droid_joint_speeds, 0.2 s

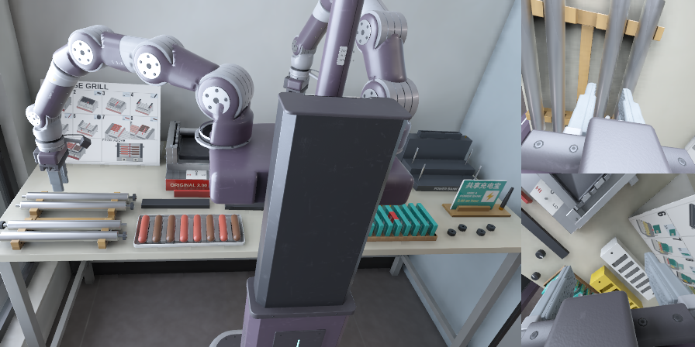R joints -15 34 17 91 0 37 -45, 474 -74 1100, 1 0 -100, 87 -50 1, 94. L joints 67 74 4 67 1 36 23, 258 649 927, 0 -1 -100, 100 1 0, 33. Torso joints 889. Base. Camera -726 242 1610, 83 -16 -53, -12 -99 10

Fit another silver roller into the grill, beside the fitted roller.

[0.00, 0.00, 0.00, 0.00, 0.00, 0.00, 0.00, 0.00, 0.03, 0.05, -0.02, -0.07, 0.00, 0.04, -0.02, 0.65, 0.000, 0.000, 0.000, 0.00]
